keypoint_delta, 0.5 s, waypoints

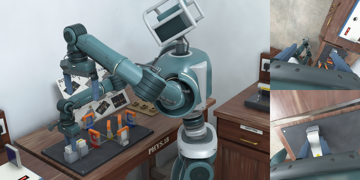R -354 892 1514, 0 100 0, -74 0 68, 29. L -213 495 1193, 0 100 -1, -82 0 57, 110. Base. Camera 1824, -2 38 92, 100 7 0

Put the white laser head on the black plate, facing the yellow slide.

R500505500479500519522500480 L500500500 B500500500
